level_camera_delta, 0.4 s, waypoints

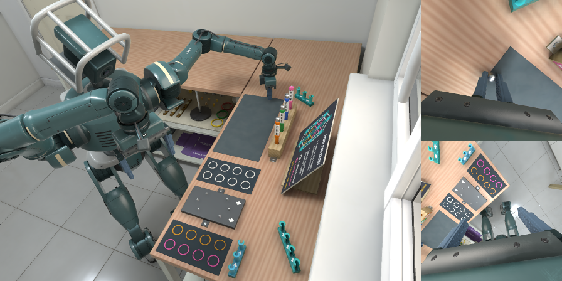R -225 538 503, 0 100 0, -81 0 -59, 110. L 169 859 1162, 1 100 0, -3 0 -100, 19. Base. Camera 1638, -9 69 72, 99 13 0

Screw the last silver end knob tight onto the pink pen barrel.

R500500500 L500496500500500500481 B500500500
